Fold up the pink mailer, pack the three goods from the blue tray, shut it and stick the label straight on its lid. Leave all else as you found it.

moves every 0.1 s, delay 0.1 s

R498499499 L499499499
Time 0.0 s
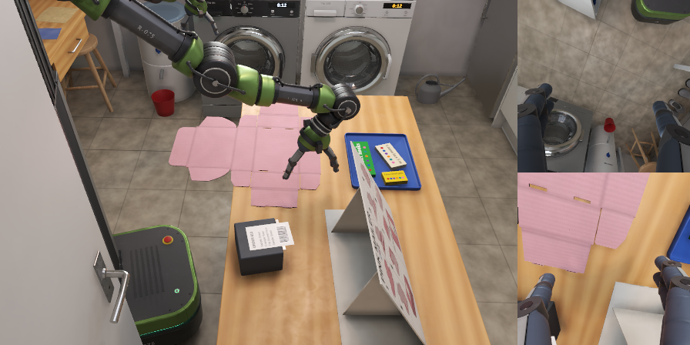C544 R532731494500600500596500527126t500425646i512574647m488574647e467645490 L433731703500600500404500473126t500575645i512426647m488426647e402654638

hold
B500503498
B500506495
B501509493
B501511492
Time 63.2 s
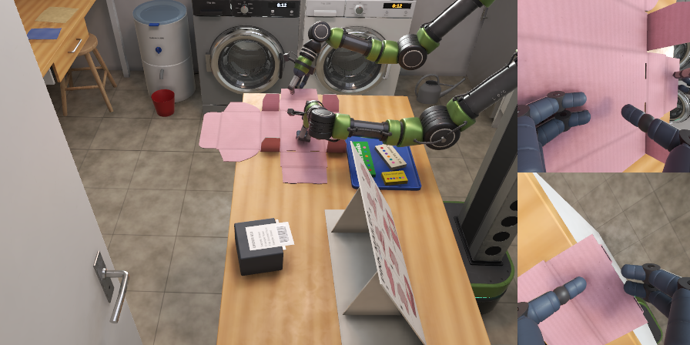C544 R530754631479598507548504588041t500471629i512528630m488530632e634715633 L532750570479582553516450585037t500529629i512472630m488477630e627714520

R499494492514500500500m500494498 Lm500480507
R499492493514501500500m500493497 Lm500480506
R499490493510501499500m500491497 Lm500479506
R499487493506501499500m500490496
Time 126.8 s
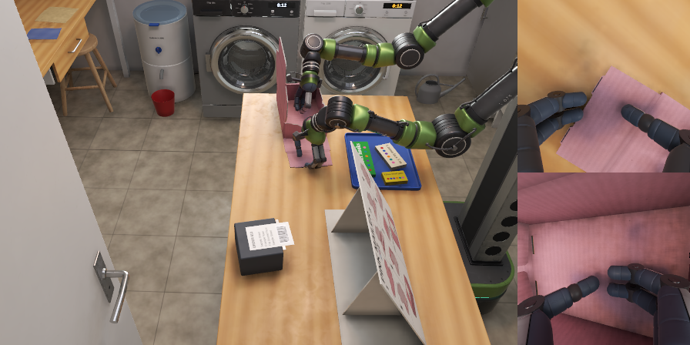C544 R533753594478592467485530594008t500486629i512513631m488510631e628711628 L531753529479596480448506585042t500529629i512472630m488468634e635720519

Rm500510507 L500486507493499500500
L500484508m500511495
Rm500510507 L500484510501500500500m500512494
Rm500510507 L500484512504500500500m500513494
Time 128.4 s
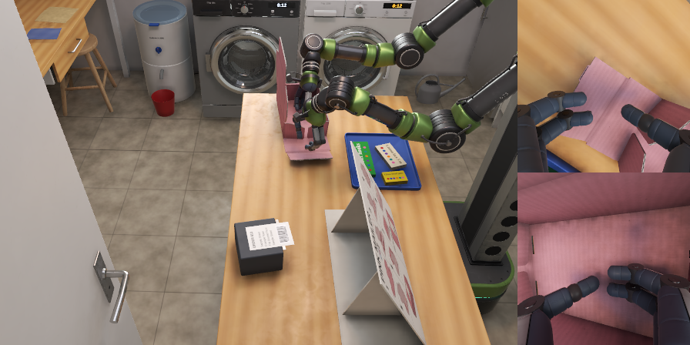C544 R533753594478592467485530594008t500486629i512513631m488510631e628711628 L531742536478597488448498585037t500529629i512472630m488478629e632718521

Rm500514507 L498501498m500495501
hold
Lm500498500
Rm500514507
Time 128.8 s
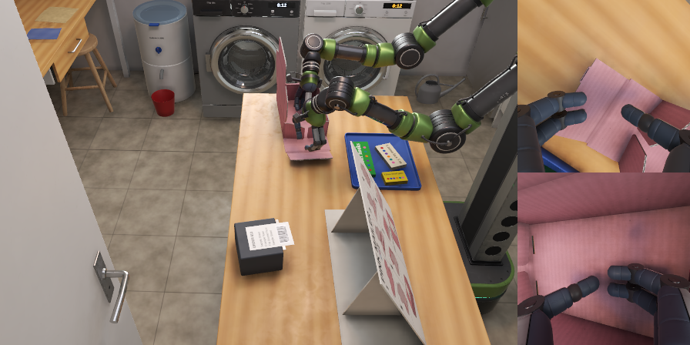C544 R533753594478592467485530594009t500486629i512513631m488511631e628711628 L530742536478597488448498585040t500529629i512472630m488472630e632718521

hold
Rm500514507
L500500500
Rm500514507 L500498494502500500500
L501497487505501500500
Rm500515507 L502500481509504503500
L503505479512507505500
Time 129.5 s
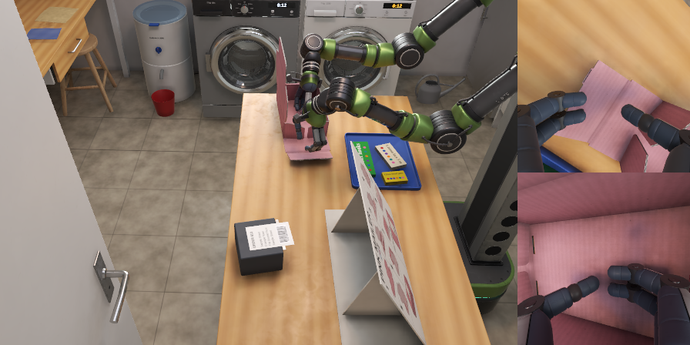C544 R533753594478592467485530594009t500486629i512513631m488511630e628711628 L531741532477597494449494586040t500529629i512472630m488472630e633718518

L503513480514510507500
Rm500515508 L502520482515512508500
L502527487515512508500
L502529493514511507500
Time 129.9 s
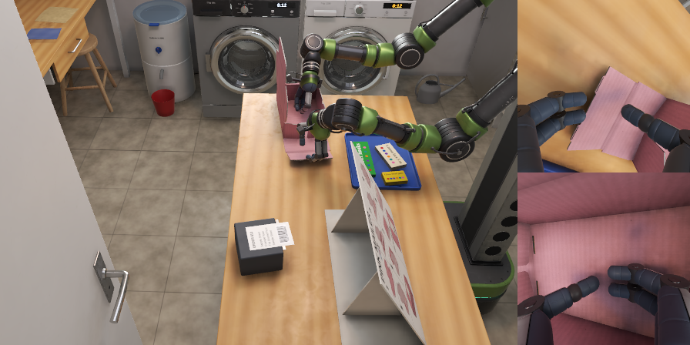C544 R533753594478592467485530594009t500486629i512513631m488512630e628711628 L532745527470595511460477589040t500529629i512472630m488472630e638721512

L501522505511509506500
L500510517507507505500
L499498525504506505500
L500490529502506505500
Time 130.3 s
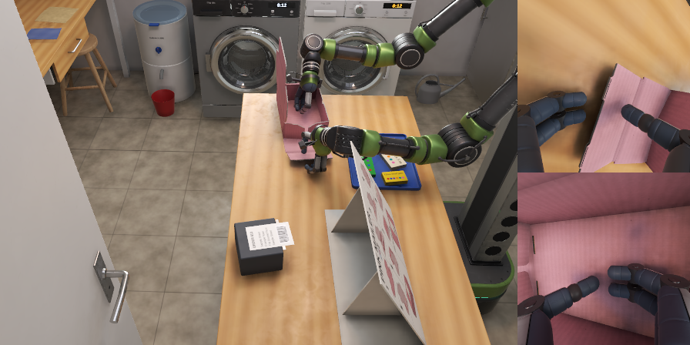C544 R533753594478592467485530594009t500486629i512513631m488512630e628711628 L532752529465590526472464589040t500529629i512472630m488472630e640722511

L502486529502507505500
L506484529502508506500
L509483527502509506500
Rm500515509 L510481526502511506500
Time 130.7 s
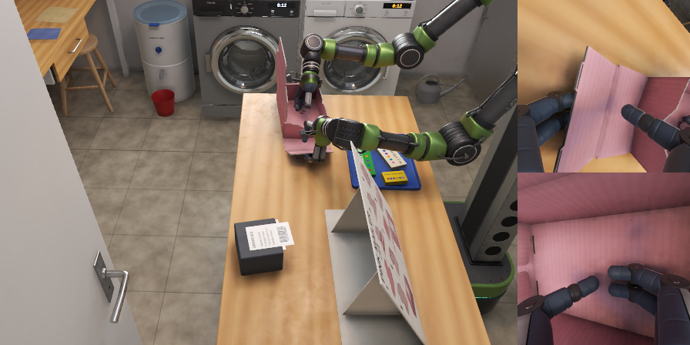C544 R533753594478592467485530594009t500486629i512513631m488512630e628711628 L533747539462587531482460590040t500529629i512471631m488472630e642723513

L507478524503512504500
L505476523505513503500m500501500
L502474522507513502500
L502473522509514501500
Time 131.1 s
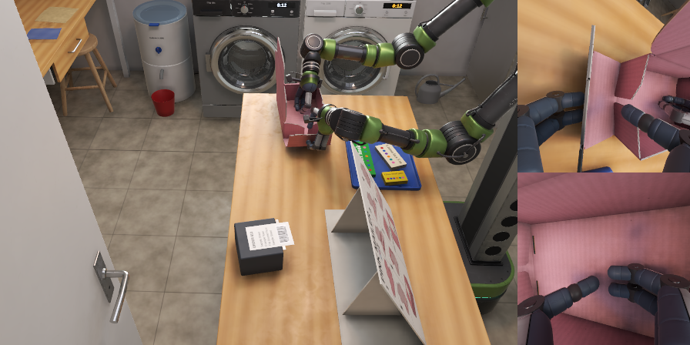C544 R533753594478592467485530594009t500486629i512513631m488512631e628711628 L536739547462583540497456590041t500529629i512471631m488470631e640722514

L501475524511514501500i500501500m500503499
L501477525512513501500m500504499
L500480527514511501500
L499483529515508501500m500504499
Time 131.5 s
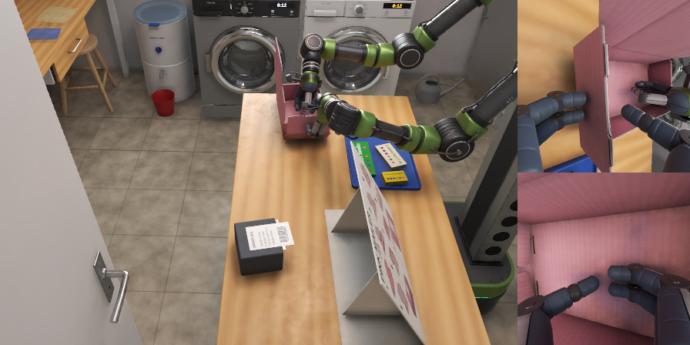C544 R533753594478592467485530594009t500486629i512513631m488512631e628711628 L537729557469576558513443581041t500529629i512472631m488471631e634719514

L498489531516506501500
L497493531514505501500m500503500
L498497523510503501500
hold
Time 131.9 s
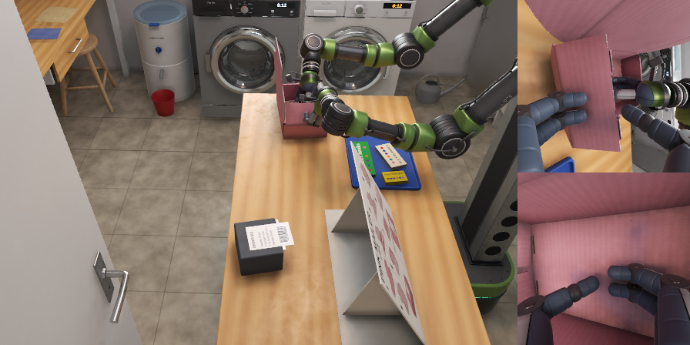C544 R533753594478592467485530594009t500486629i512513631m488512631e628711628 L536725567472565570519432571039t500529629i512472631m488473630e633718516

L499501504
L499501501501500500500m500500501
hold
Lm500499500
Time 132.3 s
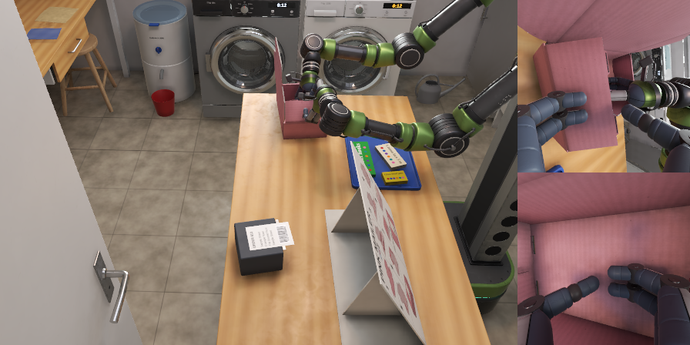C544 R533753594478592467485530594009t500486629i512513631m488512631e628711628 L536725568473563573519430569039t500529629i512472631m488474630e633718516

Rm500516509 L498502502t500493500i500508500m500508500
L497504505498500500500t500488500i500512500m500511500
L495506508497499501500t500488500i500512500
L494507509496499501500t500497499i500503499m500502499
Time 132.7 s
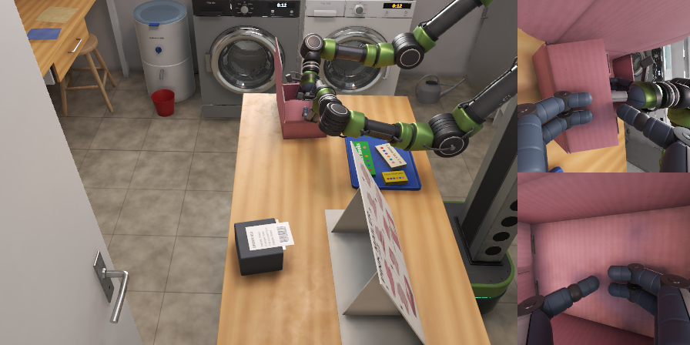C544 R533753594478592467485530594009t500486629i512513631m488512631e628711628 L536726570472564572520431570020t500519629i512482631m488483630e632718517

L494508508494498501500t500492496i500507497m500507498
L494509506491497502500t500488492i500510495m500510496
L495510503489496504500t500488494i500509496m500509497
L496511500487495505500t500494498i500505499m500505499
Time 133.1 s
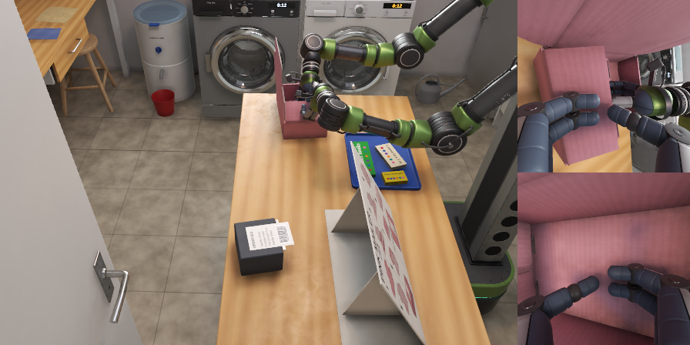C544 R533753594478592467485530594009t500486629i512513631m488512631e628711628 L534729571468570564519438576000t500508623i512491627m488492626e632718519

L496510498487494505500t500508506i500494504m500492505
L496510496486494505500m500488507
L496509495488494504500t500508505m500486507
Lm500488506
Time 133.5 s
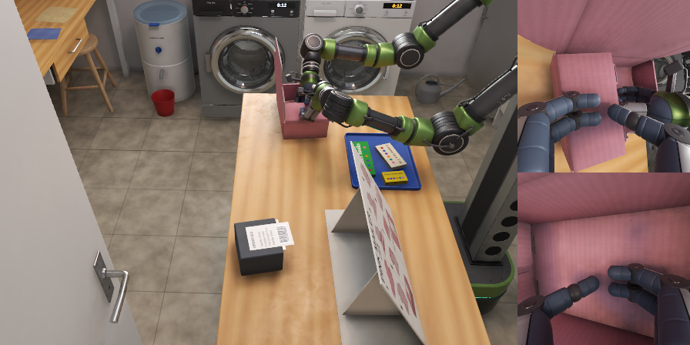C544 R533753594478592467485530594009t500486629i512513631m488512631e628711628 L533731570460577550517452586011t500515629i512486630m488489628e635719520

Lm500489506
Rm500517509 Lm500490505
hold
hold
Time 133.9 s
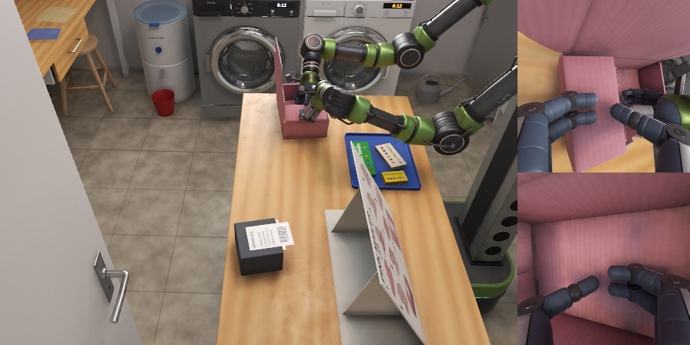C544 R533753594478592467485530594009t500486629i512513631m488512631e628711628 L533731570459578547516455588014t500516629i512485631m488485630e635719521

L497507494500500502500t500502500i500498500m500489504
L496510489500500505500t500510500i500490500m500479503
L496514485500500508500t500512500i500488500m500475503
L496516485501500509500m500475503
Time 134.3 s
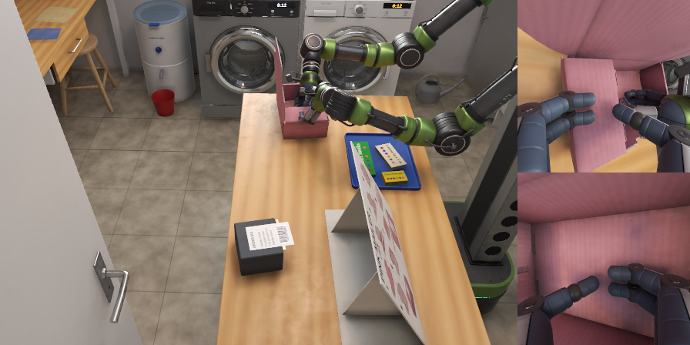C544 R533753594478592467485530594009t500486629i512513631m488512631e628711628 L532732567455576547518456588028t500524629i512478631m488479629e637720520

L494521488503499510500i500495500m500477504
L492525492506499510500
L492527498508499509500
L491529504510499508500m500488507
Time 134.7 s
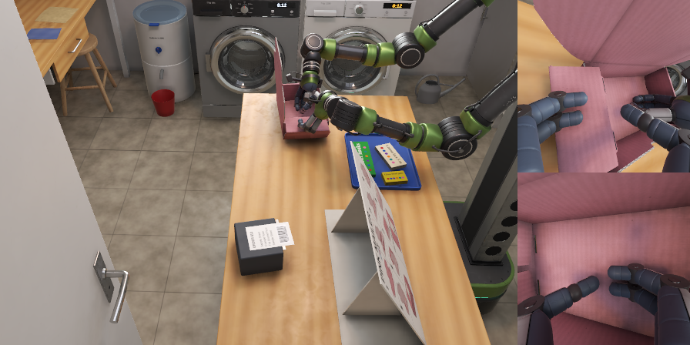C544 R533753593477591466484531594010t500486629i512513631m488513632e628711628 L531734562445568548522457588040t500528629i512473631m488469625e641723518

Rm500515508 L492528507m500489509
Lm500490512
Rm500512507 Lm500490513
Lm500490514
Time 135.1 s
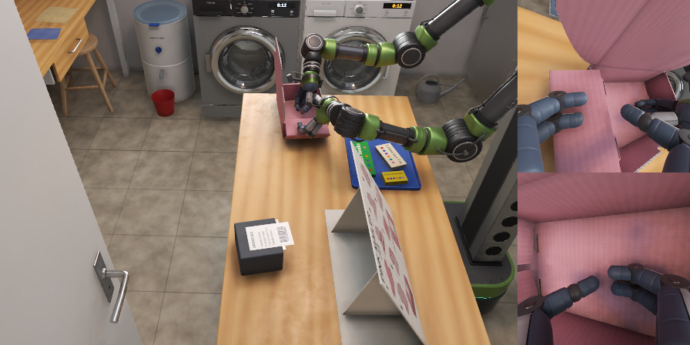C544 R533753593477591466484531594011t500486629i512513631m488515632e627710628 L530735561441565548522456587039t500528629i512473631m488471624e643723517

Rm500511507 Lm500490515
L494522512506502500500m500491516
R501518499497500499500m500511507 Lm500491516
Rm500510507 Lm500490513
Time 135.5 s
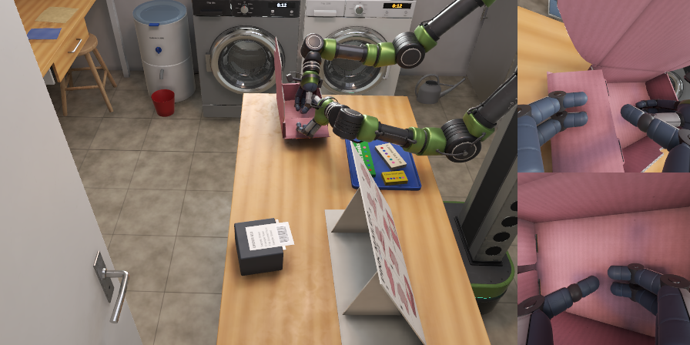C544 R533753593477591466484531594010t500486629i512513631m488514631e628711628 L529736561441564549523455586037t500528629i512473631m488477626e642723517

R501518499 Lm500488513
Rm500510507
Rm500509507 Lm500486513
hold
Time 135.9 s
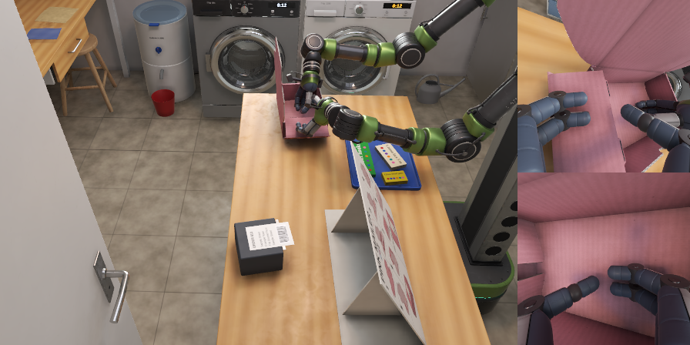C544 R533753593477591466484531594010t500486629i512513631m488514632e628711628 L529736561441563549523455586036t500528629i512473631m488478627e642723517

Lm500485513
Rm500509507
Lm500484512
Rm500508506 L497520511t500503500i500497500m500480512
L498511508m500479512
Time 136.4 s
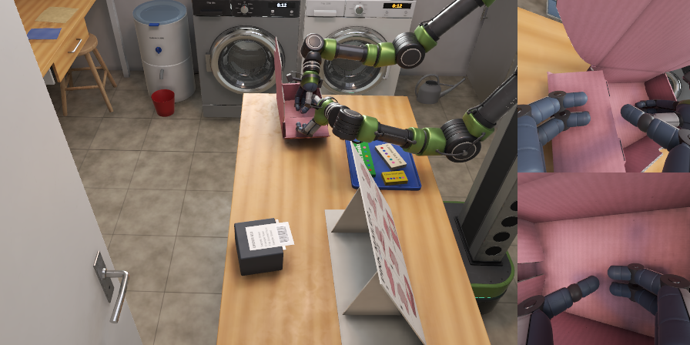C544 R533753593477591466484530594010t500486629i512513631m488514632e628711628 L530736561441563550523455586037t500529629i512473631m488477627e642723517

L499501504m500478512
L499491501503498497500
Rm500509506 L499484497502495494500m500481508
L500478493501491490500
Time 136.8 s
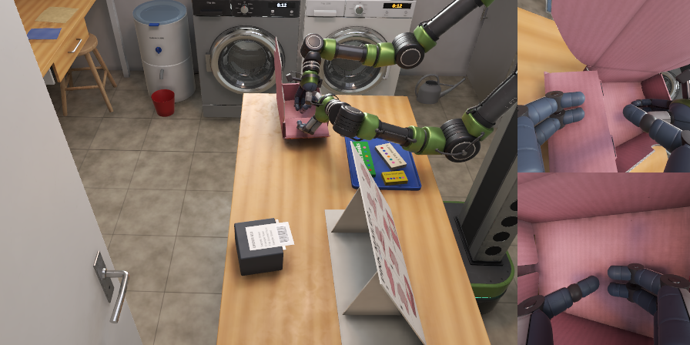C544 R533753594477591466484531594008t500486629i512513631m488510631e628711628 L530732562442565549520453586047t500531629i512470631m488463636e642724518

L503474488500488488500m500490501
Rm500512507 L508476479499486486500m500502498
Rm500513506 L511480470499485484500m500511495
L513484461500486484500m500513494
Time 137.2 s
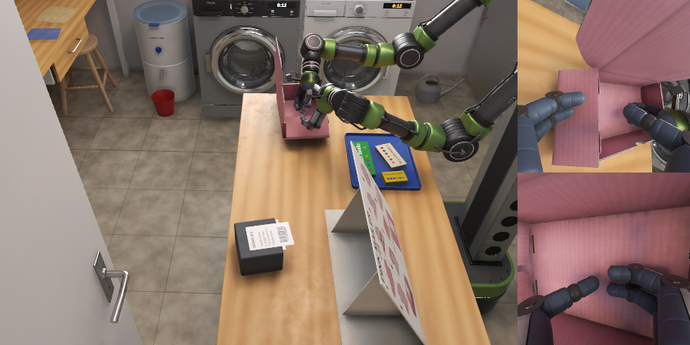C544 R533753594478592467485530594008t500486629i512513631m488511631e628711628 L533724555447575540499452588050t500531629i512470631m488459636e642723517

Rm500513506 L513485456502487485500m500510495
L512486452503489487500m500506497
L510488453503491490500
L506492467502494494500
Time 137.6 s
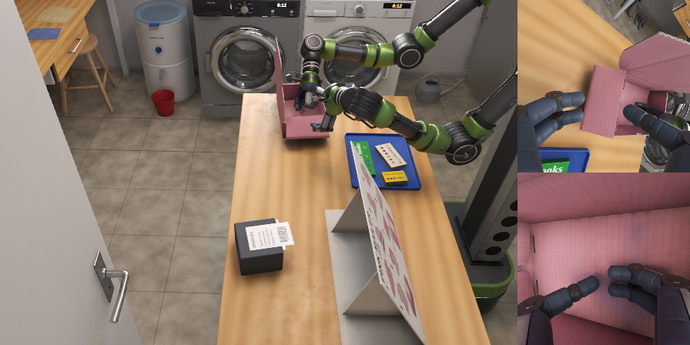C544 R533753594478592467485530594009t500486629i512513631m488512630e628711628 L537719539454582535479452585044t500531629i512470631m488470631e642723512

Rm500512507 L503497483
Rm500512507
L499500500499500499500
hold
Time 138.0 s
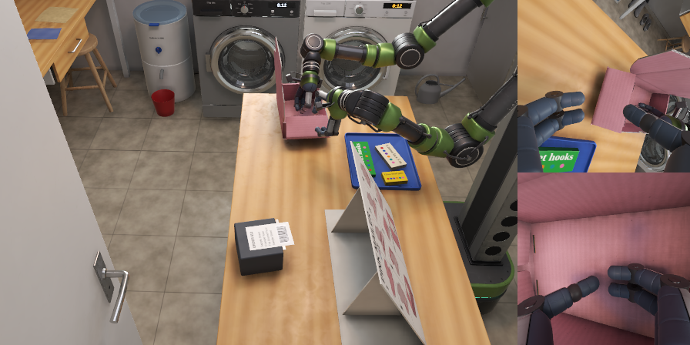C544 R533753594478592467485530594009t500486629i512513631m488512630e628711628 L538718534455583534475452584044t500531629i512470631m488470631e642723511

hold
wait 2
L499502500
Rm500512508 L498502501
hold
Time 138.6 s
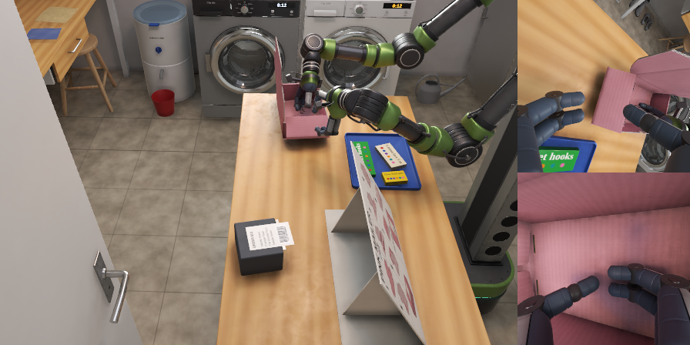C544 R533753594478592467485530594009t500486629i512513631m488512630e628711628 L538718535456583534475452584044t500531629i512470631m488470631e641723511

hold
hold
Rm500513508 L497514506506499504500
L495527511513497508500
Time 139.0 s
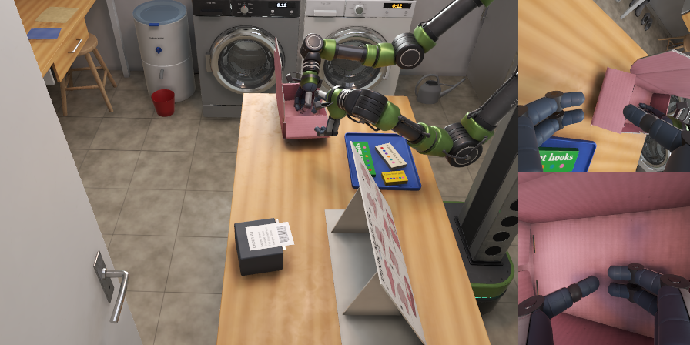C544 R533753594478592467485530594009t500486629i512513631m488512631e628711628 L538719535455582535476451584044t500531629i512470631m488470631e642723511

L493538515517496511500
L493541516518496513500
L494544517518496513500
L495545518518496512500
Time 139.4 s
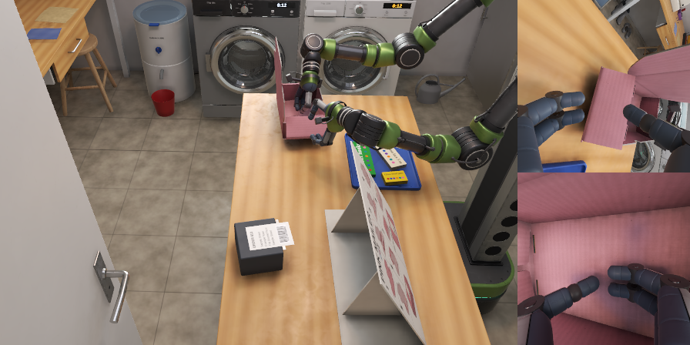C544 R533753594478592467485530594009t500486629i512513631m488512631e628711628 L535732541443566549481432570044t500531629i512470631m488470631e653728513

L496542519515496510500
L497535521511498509500
L497519522506500506500
Rm500514508 L496503522501502504500
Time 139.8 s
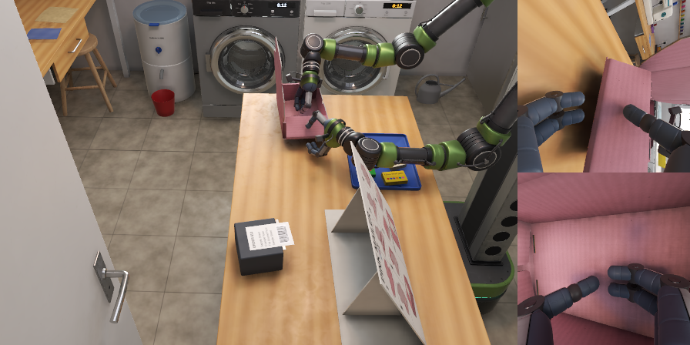C544 R533753594478592467485530594009t500486629i512513631m488512631e628711628 L534743548435552556487420559044t500531629i512470631m488470631e658729514

L495492522496505503500
L495488521493507504500
L495488521492511506500
L495491521492514507500
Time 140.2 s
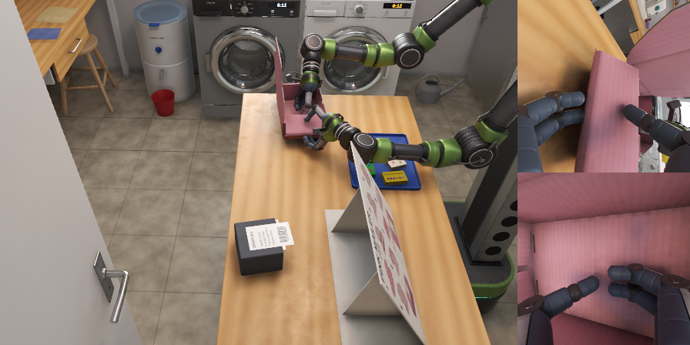C544 R533753594478592467485530594009t500486629i512513631m488512631e628711628 L533740556437552557496423564044t500531629i512470631m488470631e655728516

L495494519492517508500
L495498518493519508500
L495501515495519509500
L495503513496518510500
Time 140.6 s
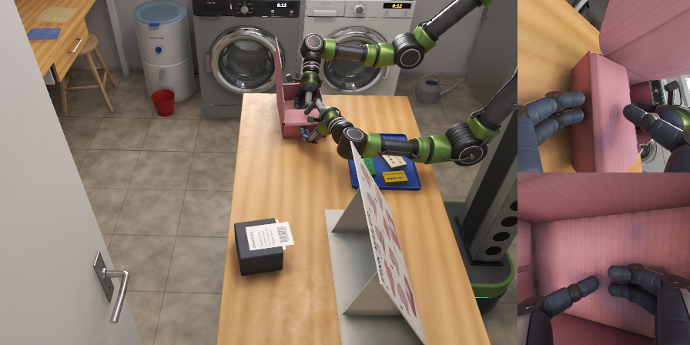C544 R533753594478592467485530594009t500486629i512513631m488512631e628711628 L532738562444551566518430569045t500531629i512470631m488469631e646725516

L496503508498513507500
hold
hold
hold
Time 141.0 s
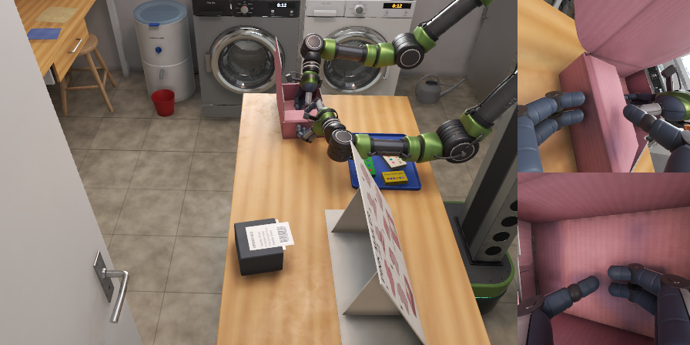C544 R533753594478592467485530594009t500486629i512513631m488512631e628711628 L531739564449549571530433568045t500531629i512470631m488469630e640722515

Lm500502501
Rm500514509
L497502503497499500500t500495500i500505500m500500501
L495504504490496501500
L493506505484494501500t500495500i500505500
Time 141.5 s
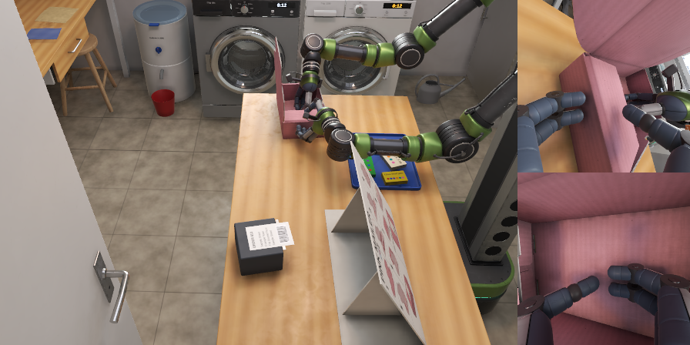C544 R533753594478592467485530594009t500486629i512513631m488512631e628711628 L531739564448552568529436571040t500528629i512473631m488469630e640722516

L492507504481492502500t500495500i500501500
L492508504481491501500t500495500
L492509503481490500500t500495500i500500501
L493510501481489499500t500498499i500503500m500503499
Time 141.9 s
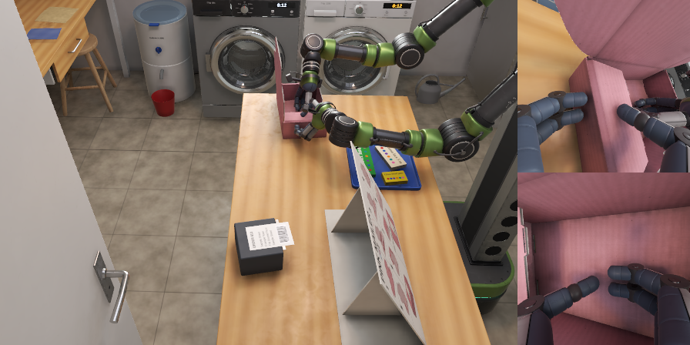C544 R533753594478592467485530594009t500486629i512513631m488512631e628711628 L528742565441564549522454586035t500523629i512473630m488469631e642723518

L494510500481489498500i500504499
L494511499482489499500t500499499i500506499m500504499
Rm500515508 L494511498482489499500i500504499
L495512498481489500500t500498500m500503500
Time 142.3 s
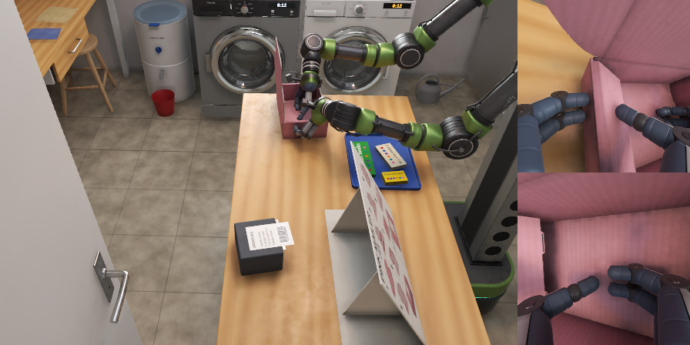C544 R533753594478592467485530594009t500486629i512513631m488512631e628711628 L526745564437573526510474596030t500522628i512477630m488472630e644724522

L495512497481489500500t500497499i500503499
L496511497482488501500t500496499m500503500
L496509497483487501500t500496499i500504500m500503500
L497506498485488502500t500495499m500503499
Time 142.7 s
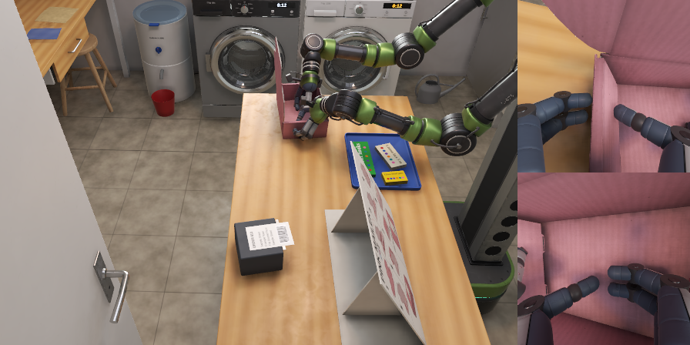C544 R533753594478592467485530594009t500486629i512513631m488512631e628711628 L525749562435576501496496600024t500518627i512479629m488475630e644724526

L497503498489491502500t500495499i500504500m500504499
Rm500516508 L498502498493495501500t500495498i500504499m500504499
Lt500495498i500505499m500504499
L498502499499499500500t500495498m500504499
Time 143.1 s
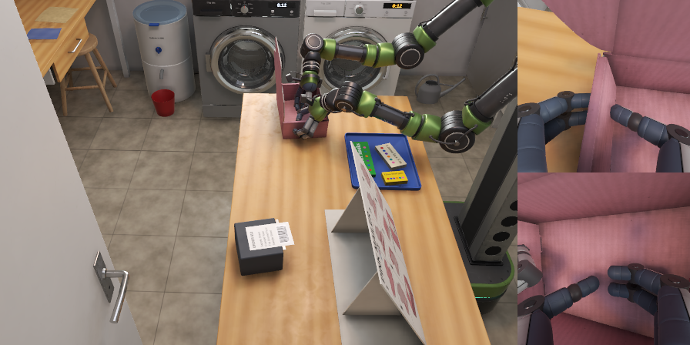C544 R533753594478592467485530594009t500486629i512513631m488512631e628711628 L525749562434574488488506599017t500515626i512482629m488480629e645724528

Lt500494498i500505498m500504499
Lt500494498i500506498
Lt500494498i500507498m500504500
Lt500493497i500508497m500504499
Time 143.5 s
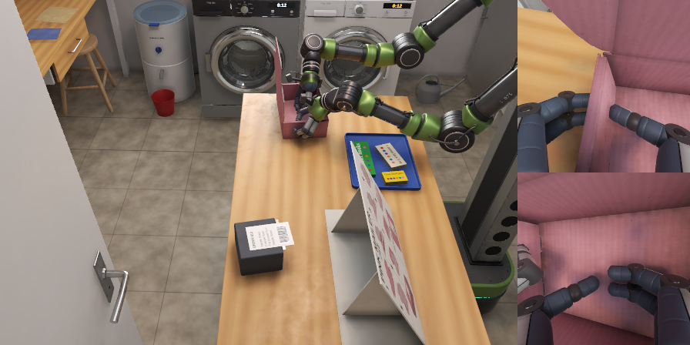C544 R533753594478592467485531594009t500486629i512513631m488512631e628711628 L525749562434574487488506599014t500513627i512483630m488482629e645724528

Lt500492497m500505499
Li500509496m500505498
Rm500516508 L498501499t500491496
L498499499i500510496m500506498
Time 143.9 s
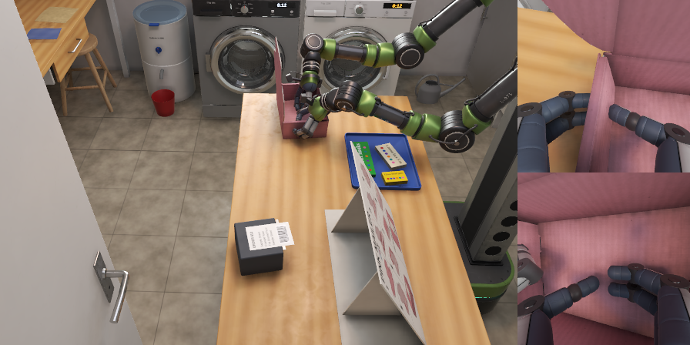C544 R533753594478592467485531594009t500486629i512513631m488512631e628711628 L525749562434574487488506599013t500512627i512483630m488483629e645724528

Rm500517508 L498497499t500491495m500507497
Lt500490495i500511495
hold
Lt500489494i500511495m500507497
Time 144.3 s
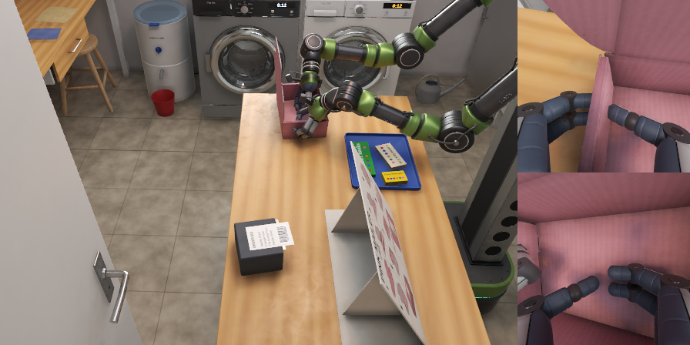C544 R533753594478592467485530594009t500486629i512513631m488512631e628711628 L525749561434574487488506599010t500511627i512485629m488484629e644724528

Li500512495m500508497
hold
Lt500492495i500512494m500509496
Lt500491496i500512494
L500498501
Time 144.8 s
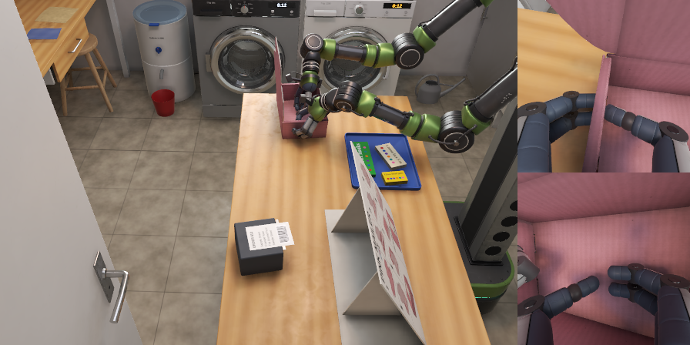C544 R533753594478592467485530594009t500486629i512513631m488512631e628711628 L524749561434574487488506599004t500507626i512487630m488486629e644724528

Li500512494m500509496
Li500513493
L500502501
L500507501
L500513501
